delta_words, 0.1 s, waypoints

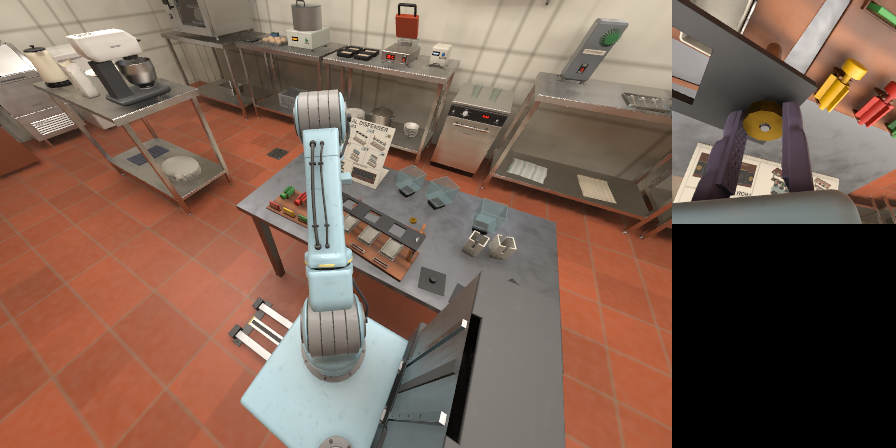R -18 618 693, 0 100 0, -99 0 -13, 29. Base. Camera 778, 0 76 65, 100 0 0

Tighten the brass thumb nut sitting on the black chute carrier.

R up 1 away 11 cw 27 close 27 B501500500
